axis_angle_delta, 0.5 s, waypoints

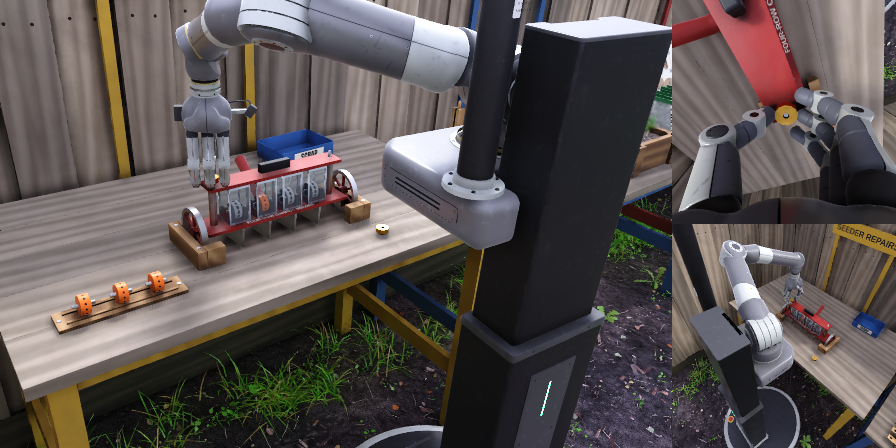R 529 338 181, 0 0 -100, -93 36 0, 28, tips 0 -24 176, 30 22 178, 0 28 179, -30 21 178. Base. Camera -634 756 719, 74 -48 -47, -52 -85 4

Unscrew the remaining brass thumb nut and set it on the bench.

position: -0.1 0.0 0.0; rotation: 0.00 0.00 1.00 29.0; gripper: 1.1; thumb: 0.0 1.8 -0.7; index: 0.0 -0.9 -0.3; middle: 0.0 -1.6 -0.4; ring: 0.0 -1.0 -0.3
base: 0.0 0.0 0.0
